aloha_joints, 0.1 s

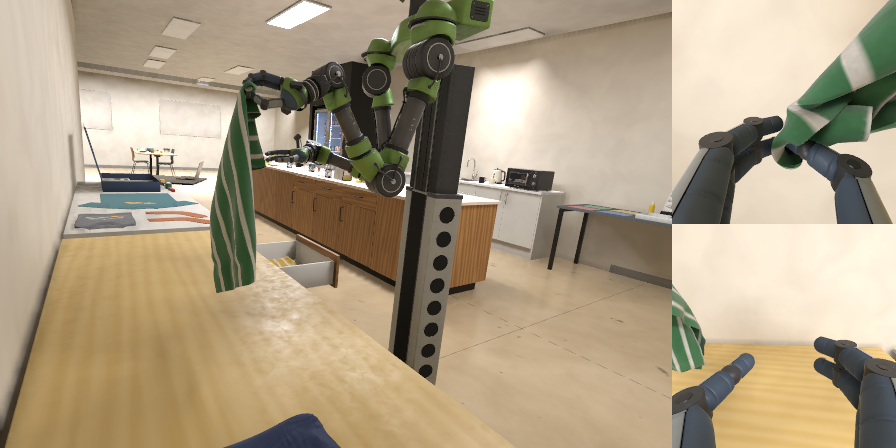R joints 18 -19 127 78 -84 20, 497 -151 1242, 92 37 -14, 38 -92 9, 59, tips 0 -38 145, 12 38 146, -12 37 146. L joints 4 10 139 -23 -94 -29, 610 308 1431, 100 9 0, -5 57 -82, 0, tips 0 6 141, 12 -9 145, -12 -9 144. Torso joints 835. Base. Camera 634 1315 1309, -26 -94 -21, -97 25 7
[0.077, 0.179, 2.424, -0.393, -1.634, -0.508, 0.00, 0.000, 0.006, 0.141, 0.012, -0.009, 0.145, -0.012, -0.009, 0.144, 0.320, -0.331, 2.211, 1.368, -1.467, 0.356, 0.47, 0.000, -0.038, 0.145, 0.012, 0.038, 0.146, -0.012, 0.037, 0.146, 0.835, 0.000, 0.000, 0.000]

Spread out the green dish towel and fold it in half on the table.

[0.070, 0.182, 2.422, -0.403, -1.637, -0.502, 0.00, 0.000, -0.011, 0.132, 0.012, 0.007, 0.138, -0.012, 0.008, 0.136, 0.322, -0.329, 2.209, 1.369, -1.470, 0.357, 0.47, 0.000, -0.038, 0.145, 0.012, 0.038, 0.146, -0.012, 0.038, 0.146, 0.835, -0.032, 0.000, 0.100]
